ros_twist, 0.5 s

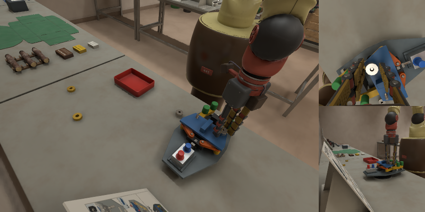R 540 212 115, 0 0 -100, 89 -46 0, 35. Base. Camera 927 226 504, -60 -39 -70, -61 79 8

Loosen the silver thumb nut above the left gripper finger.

twist: {linear: {x: -0.001, y: -0.001, z: 0.000}, angular: {x: -0.01, y: 0.00, z: -2.00}}
gripper: {position: 0.035}
cmd_vel: {linear: {x: 0.000, y: 0.000}, angular: {z: 0.000}}
